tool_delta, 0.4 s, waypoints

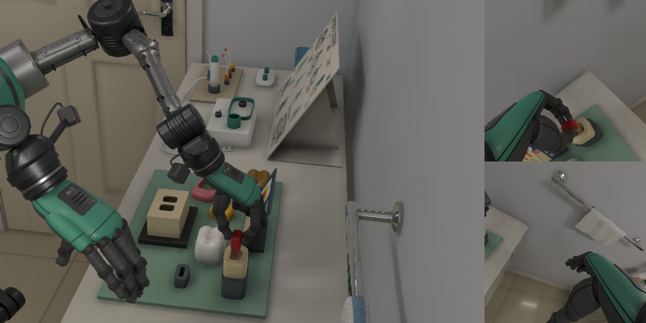R -163 553 617, 0 100 0, 94 0 -35, 96, tips 15 -12 123, 21 106 124, 4 106 125, -13 107 122, -28 104 102. L 18 682 864, -2 100 -1, -99 -1 14, 15, tips 15 -33 124, 23 -63 125, 6 -62 125, -10 -43 56, -22 -42 51. Camera 815, 2 52 85, 100 -4 0

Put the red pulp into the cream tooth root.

R500500500 L500500526500500500486t501488497i499507498m500506497r500500500l500500500
